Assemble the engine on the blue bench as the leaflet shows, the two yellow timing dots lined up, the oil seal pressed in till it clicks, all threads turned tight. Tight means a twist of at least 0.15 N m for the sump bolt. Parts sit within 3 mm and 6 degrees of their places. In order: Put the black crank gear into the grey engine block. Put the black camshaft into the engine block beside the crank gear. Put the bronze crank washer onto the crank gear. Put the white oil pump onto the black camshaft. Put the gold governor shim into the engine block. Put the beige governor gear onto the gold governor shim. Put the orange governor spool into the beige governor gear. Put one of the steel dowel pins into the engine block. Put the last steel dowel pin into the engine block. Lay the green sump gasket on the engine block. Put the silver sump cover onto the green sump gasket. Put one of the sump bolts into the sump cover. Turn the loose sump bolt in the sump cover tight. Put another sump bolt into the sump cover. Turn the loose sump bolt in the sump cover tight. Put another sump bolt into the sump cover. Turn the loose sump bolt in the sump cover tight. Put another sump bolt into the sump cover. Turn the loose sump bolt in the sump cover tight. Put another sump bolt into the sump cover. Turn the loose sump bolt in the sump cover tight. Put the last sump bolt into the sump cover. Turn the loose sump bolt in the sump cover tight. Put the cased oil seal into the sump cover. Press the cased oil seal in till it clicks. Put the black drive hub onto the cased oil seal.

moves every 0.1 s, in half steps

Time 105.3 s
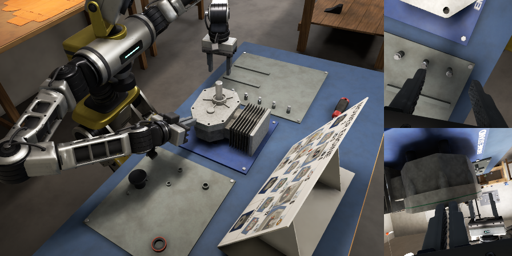C543 R487660433561537570425500566005e387626370 L512661497500600500407500537058e517597567

L504560545502434499500e494524539
L502562532502452499500e497520526
L501554520500472500500e500518515
L501542510500486500500
L501522504
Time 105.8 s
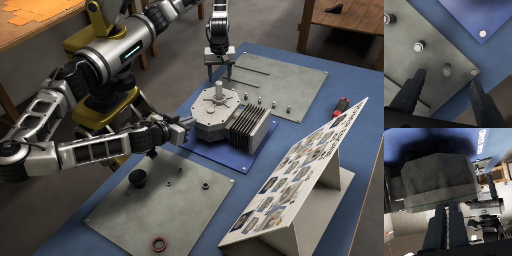C543 R487660433561538570425500566005e387626370 L513675503500600500400500505058e517603573

hold
hold
hold
R502502501
R503502503
R503502503
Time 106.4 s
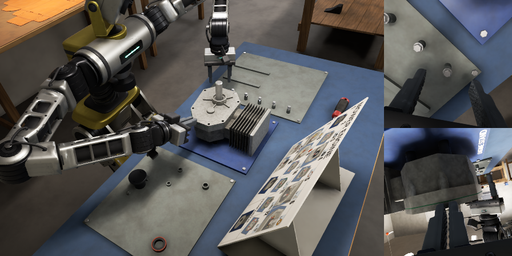C543 R488660433561538570425500566005e388626370 L513675503500600500400500505058e517603573

R503502503
R503502503
R503502505
R504504507
hold
hold
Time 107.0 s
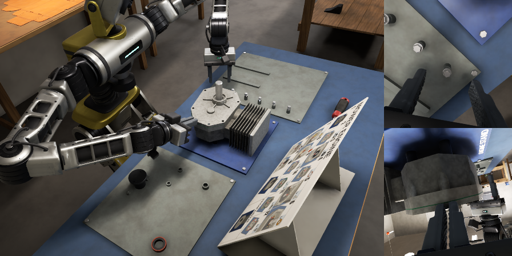C543 R488661434561537569425500566005e389626370 L513675503500600500400500505058e517603573

hold
L502514499500500500466
L504528499498500501500
R502502506 L502528501
L502520501
L500512500
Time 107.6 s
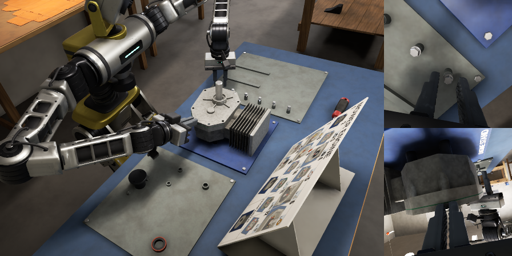C543 R488661434561537569425500566005e388626370 L513680503500600499400500505024e518606573

hold
hold
hold
L500500500500500500476
hold
hold
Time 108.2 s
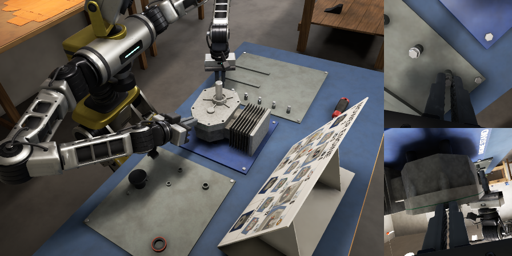C543 R488661434561537569425500566005e389626370 L513680503500600500400500505009e518606573

hold
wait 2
L501490502
L502472501
L502448499500498500500
L499430496500492500500
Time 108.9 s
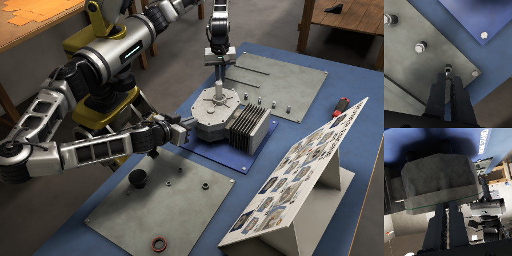C543 R488661434561537570425500566005e389626370 L513672503500600499400500504009e517604574

L493430488500472500500e490464492
L487444474500444500500e495456472
L484460465502424499500e500456461
L481474461500418500500e500460454
L481482460500416500500e498462455
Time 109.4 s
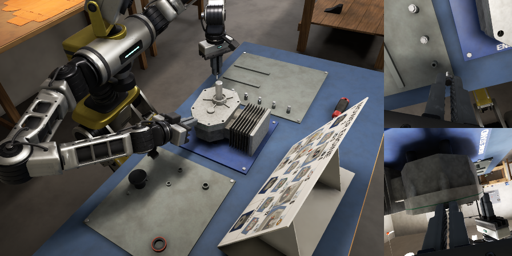C543 R488661434561537570425500566005e389626370 L509660495501600500415501447009e515593567

L481484461500414500500e494462456
L481484461498414501500e491462457
L479484462498416501500e488460456
L481482460500416500500
L481482460500414500500
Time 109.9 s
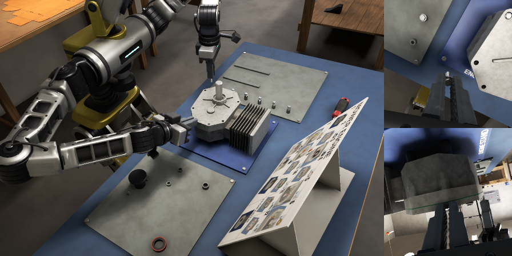C543 R488661434561537570425500566005e389626370 L503655484501600500479501402009e513583554

L481482461500414500500
R502502508 L482484463498414501500
L482484463498416501500e468462459
L482484463500420500500
L483492469500434500500
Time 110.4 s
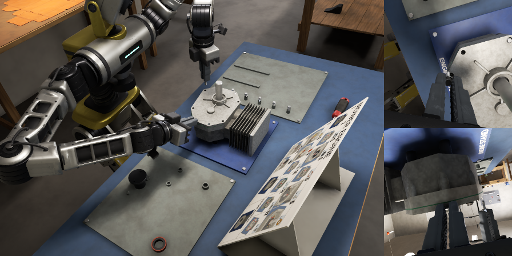C543 R488661434561537569425500566005e389626370 L498651473500600501553500415009e506573542

L490508480500454500500
L495514489498474501500
hold
hold
L502500501500500500500
R502502506
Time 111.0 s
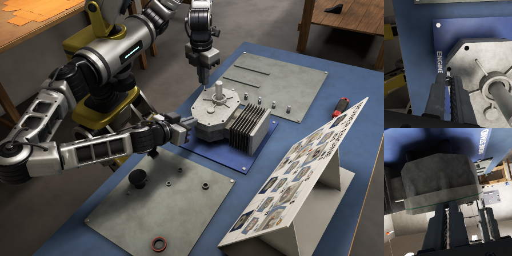C543 R488661434561537569425500566005e389626370 L497653471500600500567500426009e503571538

L502506501
L505514503
L505520505
L503522503
L502522499
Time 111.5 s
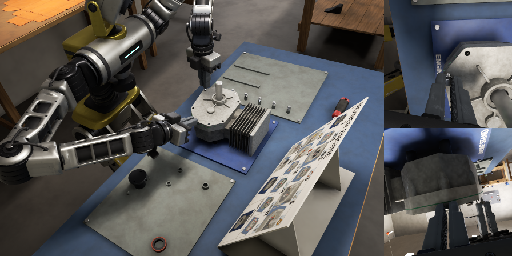C543 R488661434561537569425500566005e388626370 L498657472500600500567500425009e505572537

L502520499
L500514500
hold
hold
R503504505 L502502501500548500500
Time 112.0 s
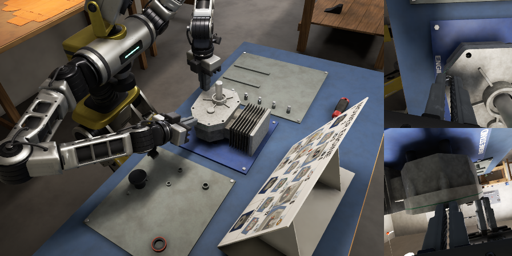C543 R488661434561537569425500566005e389626370 L498659472500600500564500423009e505572536

L502502501500596500500
L502502501500614500500
L502502499500616500500
R502502506 L502502499501616502500e526532505
L502502501501616502500
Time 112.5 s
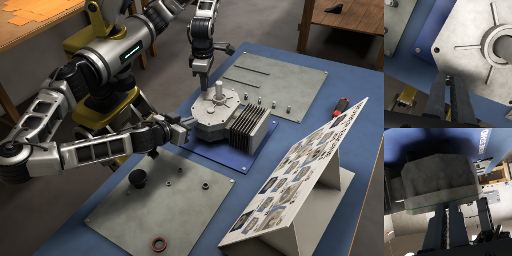C543 R488661434561537570425500566005e389626370 L498659472500600500463500407009e513581538

L502502501500616500500
L502502501500616500500
L502502501500616500500e517528502
L502502501500616500500
L502502501500616500500
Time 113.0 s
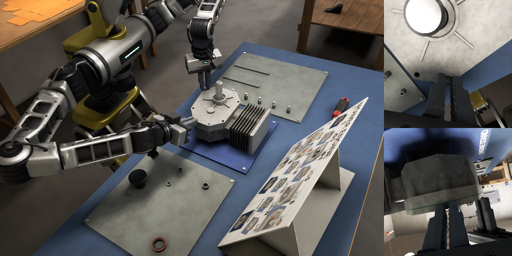C543 R488661434561537570425500566005e389626370 L498659472500600500401500490009e519589539

L502502501500614500500e515526500
L502502501500614500500
L502502501500616500500
L502502501501616502500e510524499
R504502507 L502502501500616500500
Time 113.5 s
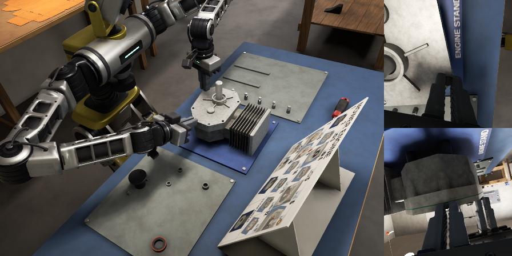C543 R488661434561537569425500566005e389626370 L498659472500600500444500583009e522596539

L502502501500616500500
R502502506 L502502501500616500500
L502502501500616500500e507520496
L502502501502614499500
L502502501502614499500
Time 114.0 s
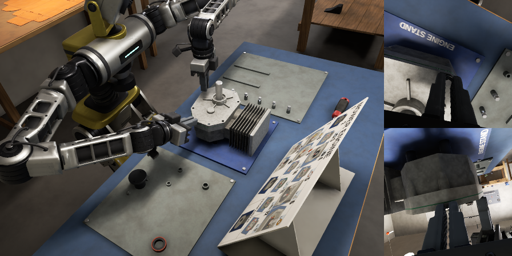C543 R488661434561537570425500566005e389625370 L498659472500600500547500588009e525603539

R504504507 L502502501500616500500e503516497
L502502501500616500500
R502502506 L502502499500616500500
L502502499500616500500
L502502499500608500500
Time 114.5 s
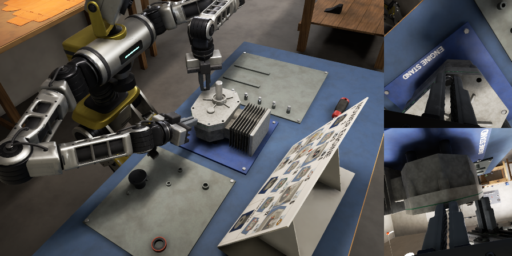C543 R488661434561537569425500566005e388626370 L498659472500600500600500500009e526609538

L502502501500568500500e502508499
hold
hold
hold
L500500500500500500500
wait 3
L502500501500500500510
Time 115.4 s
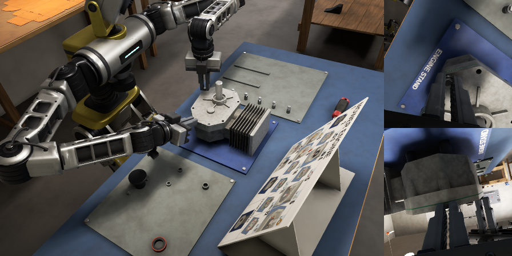C543 R488661434561537570425500566005e389626370 L498659472500600500598500480009e527610538

L502500501500500500507
L500500500
hold
L500500500500486500500
L502500501500458500500
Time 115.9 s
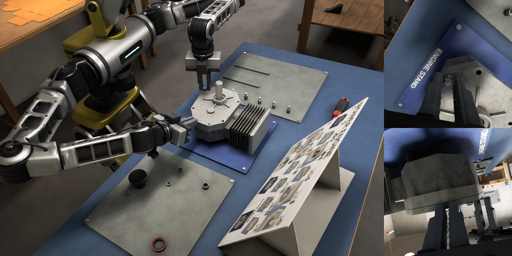C543 R488661434561537570425500566005e389626370 L498659472500600500599500488016e527609538

L502502499500426500500
L500502500500400500500
L500500500500386500500e495478503
L501498502500382500500
R502502508 L501500502500380500500
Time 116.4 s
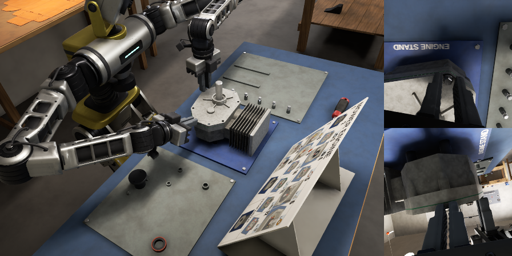C543 R488661434561537569425500566005e389626370 L498659472500600500565500576016e526605538

L501500502500380500500e493478504
L500500500500380500500
R502502506 L500500500500380500500
L502500499498380501500e490474503
L502500501500380500500
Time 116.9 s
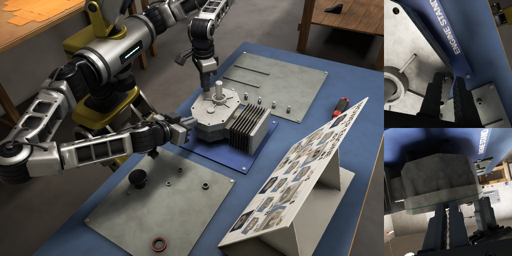C543 R488661434561537570425500566005e388626370 L498659472500600500460500591016e523599539

L501500502500380500500
L500500500500380500500e488474501
L500498500499382498500
L500498500499382498500
L501500502500380500500e486472502
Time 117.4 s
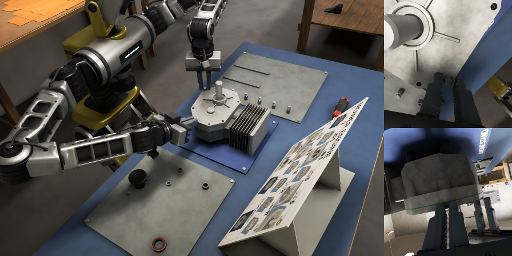C543 R488661434561537570425500566005e389626370 L498659472500600500400500504016e520592539

L501500502500380500500
L500500500500380500500
L500500500500380500500e481468499
L502500499499380498500
L500500500499380498500
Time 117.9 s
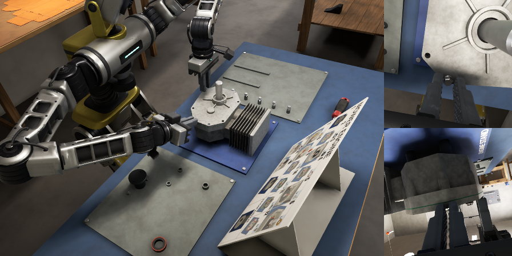C543 R488661434561537569425500566005e389626370 L498659472500600500454500411016e515584539

L501500502500380500500
L502498501500380500500e472464495
L502500499500398500500
L500500500500446500500
L501500502500484500500
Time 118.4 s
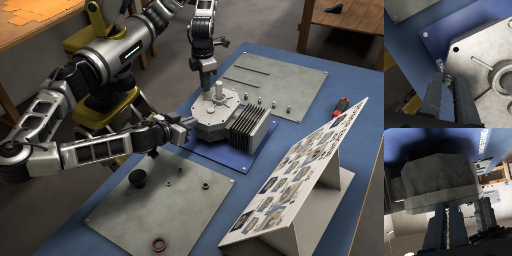C543 R488661434561537570425500566005e389626370 L498659472500600500532500405016e510577537

hold
hold
L500500500500502500484
hold
hold
hold
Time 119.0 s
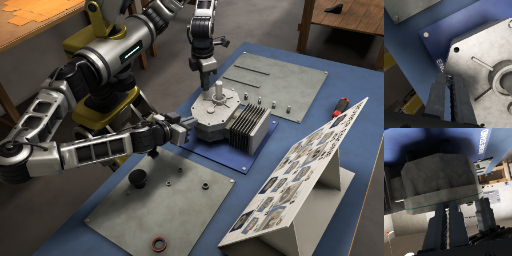C543 R488661434561537570425500566005e389626370 L498659472500600500532500405009e510577537

L500500500500512500500
L500500500500542500500
L500500500500572500500
L500500500501598502500
L500500500501614502500e524532506
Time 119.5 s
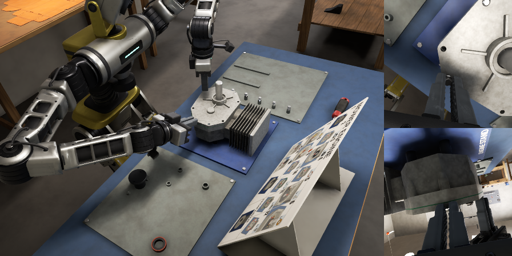C543 R488661434561537570425500566005e388626370 L498659472500600501483501401009e513581538

L501500502500618500500
L501500502498620501500
L501500502501620502500e519530503
L501500502501620502500
L501500502501620502500
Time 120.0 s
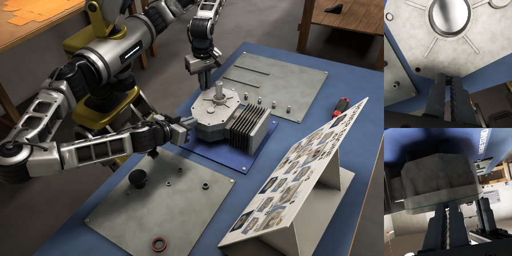C543 R488661434561537570425500566005e389626370 L498659472500600500404500473009e519590539

L501500502500620500500e515526500
L502500501500620500500
L502500501500620500500
L502500501500618500500e510524499
L502500501500618500500
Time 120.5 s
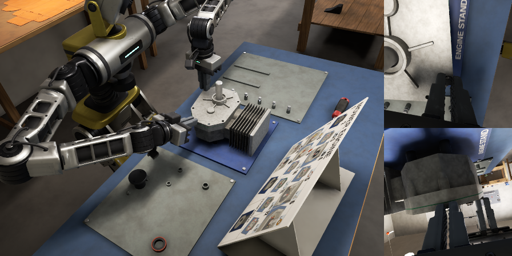C543 R488661434561537569425500566005e389626370 L498659472500600500434500575009e523597539

L502502501500620500500
L502502501500620500500e508522498
L504502501500620500500
L504502501500620500500
L504502501500620500500e505518497
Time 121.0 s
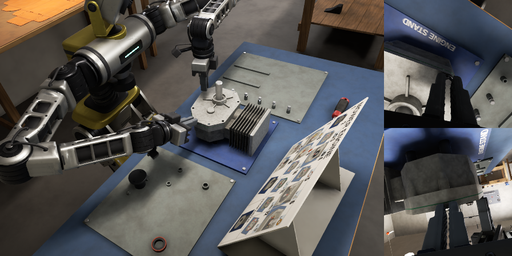C543 R488661434561537569425500566005e389626370 L498659472500600500539500592009e525604539

L504502499500620500500
L504502499500620500500
R503504505 L504502499500620500500
L502502499500618500500e503516495
L502502499500600500500
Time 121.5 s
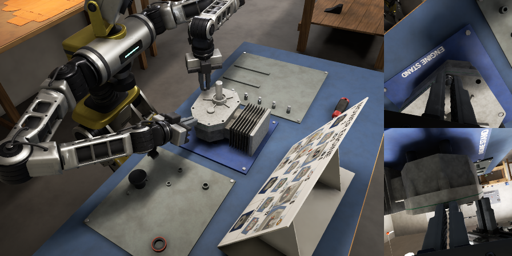C543 R488661434561537570425500566005e389626370 L498659472500600500600500505009e527609538

L502502499500556500500
R502502506
R502502506
hold
L502502499500500500510
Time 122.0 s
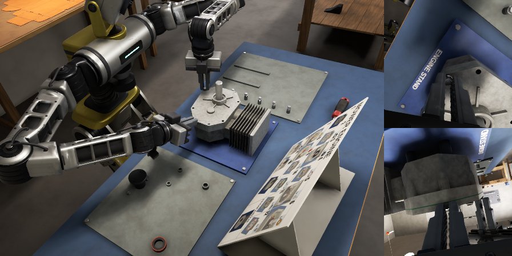C543 R488661434561537570425500566005e389626370 L498659472500600500598500480009e527610538

L502502499500500500507
hold
L500500500
L500500500500488500500
L500500500500458500500
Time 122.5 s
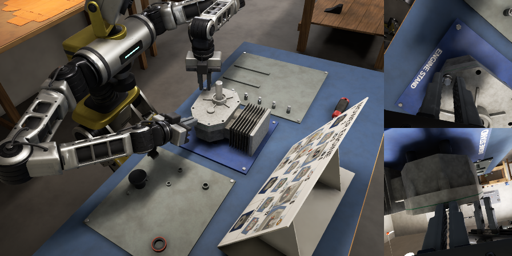C543 R488661434561537570425500566005e388626370 L498659472500600501599500488016e527610538

L500500500500426500500
L501500502499402498500e495478505
L501500502499388498500
L500498500500380500500
L500500500498380501500e495480503
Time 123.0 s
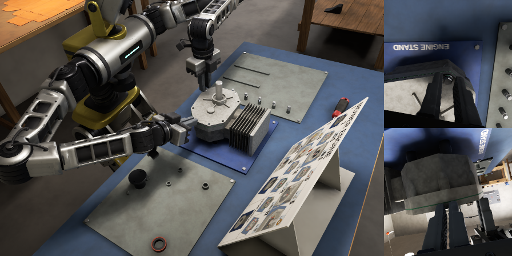C543 R488661434561537570425500566005e389626370 L498659472500600500565500576016e526606538

R502502508 L502500499498380501500
L501500502500380500500e493476504
L501500502500380500500
R502502506 L500500500500380500500
L500500500500380500500e490476503
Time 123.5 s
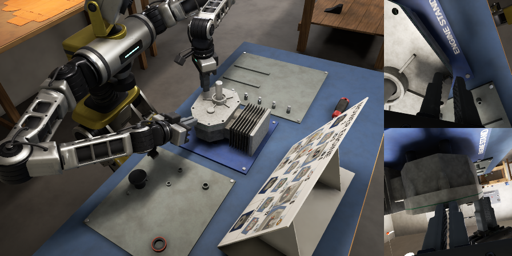C543 R488661434561537569425500566005e389626370 L498659472500600501460500592016e524600539

L502500499500380500500
L502500501500380500500
L501500502500380500500e488472503
L501500502499380498500
L500500500499380498500
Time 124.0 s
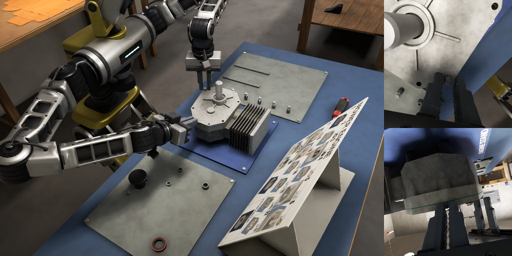C543 R488661434561537570425500566005e389626370 L498659472500600500400500503016e521593539

L500500500500380500500e485472500
L500500500500380500500
L502500499500380500500
L501500502500380500500e479468499
L501500502499382498500
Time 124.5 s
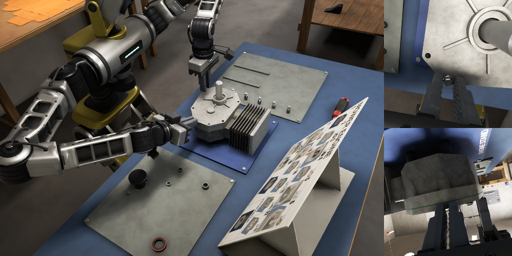C543 R488661434561537570425500566005e388626370 L498659472500600500454500411016e516585539

L500500500499382498500
L500500500500380500500e473464493
L502500499500398500500
L502500499500444500500
R503504505
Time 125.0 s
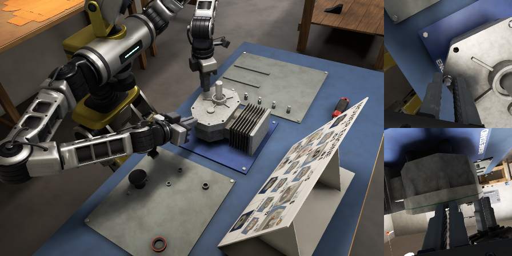C543 R488661434561537570425500566005e389626370 L498659472500600500532500405016e510577537

L501500502
hold
L500500500500500500484
R502502506
hold
hold
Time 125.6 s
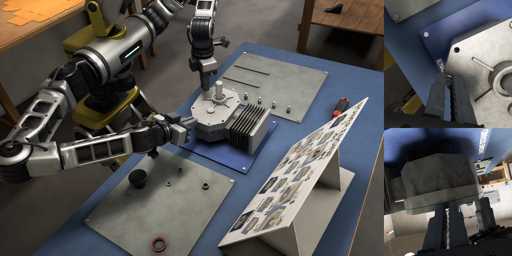C543 R488661434561537570425500566005e389626370 L498659472500600500533500405009e510577537

L500500500500514500500
L500500500500542500500
L500500500500572500500
L500500500500600500500
L500500500501614502500
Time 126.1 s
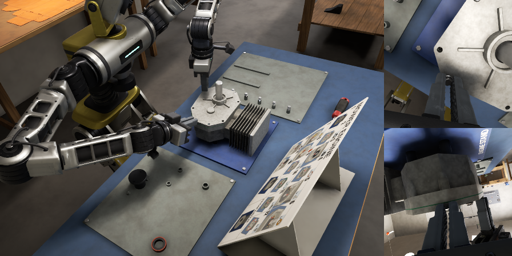C543 R488661434561537570425500566005e389626370 L498659472501600501472501404009e514582538

L501500502501618502500e520530507
L501500502499620502500
L501500502500620500500
L501500502500620500500e517528502
L501500502501620502500
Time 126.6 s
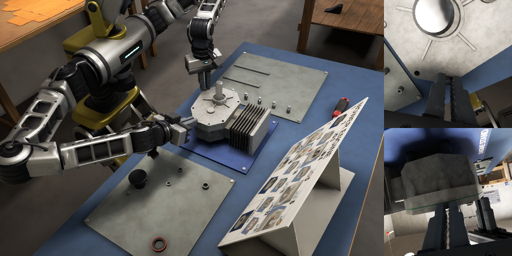C543 R488661434561537570425500566005e389626370 L498659472500600500401500484009e519590539

L502500501501620502500
L502500501501620502500e513526501
L502500501500618500500
L502500501500618500500
L502500501500620500500e508520500
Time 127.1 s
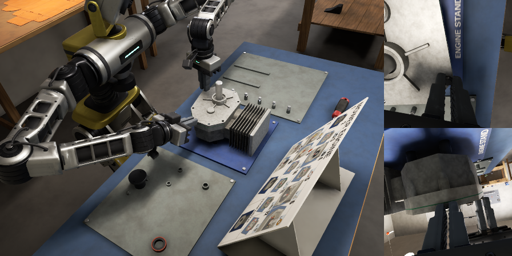C543 R488661434561537570425500566005e389626370 L498659472500600500442500582009e523598539

L502500501500620500500
L502500501500620500500
L502500501500620500500
L502500501500620500500e506518498
L502500501500620500500
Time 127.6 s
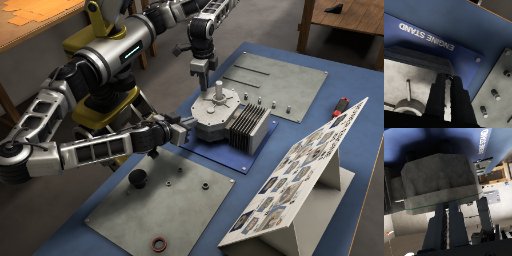C543 R488661434561537570425500566005e389626370 L498659472500600500549500587009e525604539

L502500499500620500500
L502500499500620500500e505518497
L502500499500620500500
L502500499500620500500
L502500499500600500500
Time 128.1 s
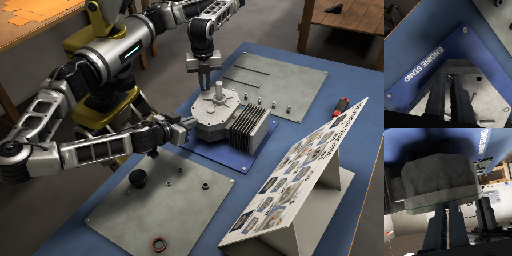C543 R488661434561537570425500566005e389626370 L498659472500600500600500495009e527610538

L502500499500554500500
L502500499500518500500
hold
hold
L502500499500498500510
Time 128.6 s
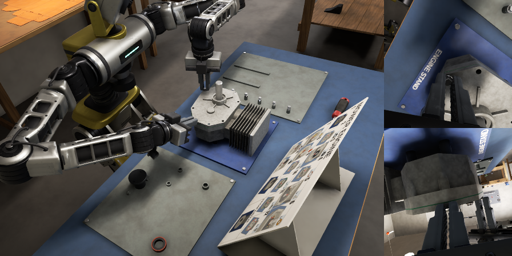C543 R488661434561537569425500566005e389626370 L498659472500600500598500480014e527611538

L502500499500498500507
hold
hold
L500502500500488500500e498492501
L500502500500458500500
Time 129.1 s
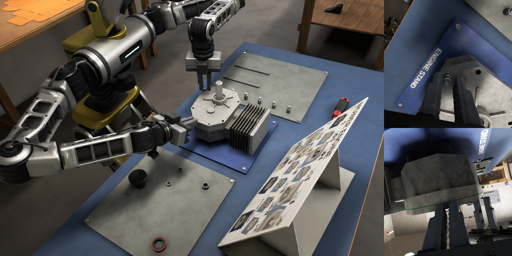C543 R488661434561537570425500566005e389626370 L498660472500600500599500488016e527610538

R502502508 L501500502500426500500
L501500502500400500500e495480503
L500500500500386500500
R502502506 L500500500500382500500
L501500502500380500500
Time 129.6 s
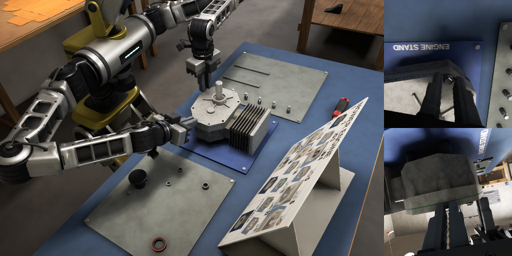C543 R488661434561537569425500566005e388626370 L498659472500600500565499576016e526606538

L502500501500380500500e493476504
L500500500500380500500
L500500500498380501500
L500500500498380501500e493478504
L501500502500380500500
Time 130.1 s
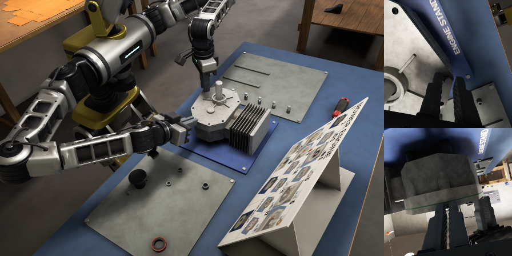C543 R488660434561537570425500566005e389626370 L498659472500600500460500592016e524600539

L500500500500380500500
L502500499500380500500e488474501
L502500499500380500500
L501500502500380500500
L501500502500380500500e485472500
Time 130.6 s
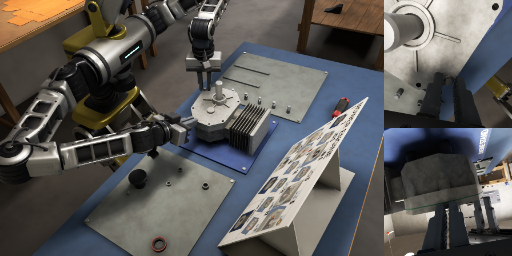C543 R488661434561537570425500566005e389626370 L498660472500600500400499503016e521594539

L500500500499380498500
L500500500499380498500
L501500502500382500500e483470498
L501500502500382500500
L502500499500380500500
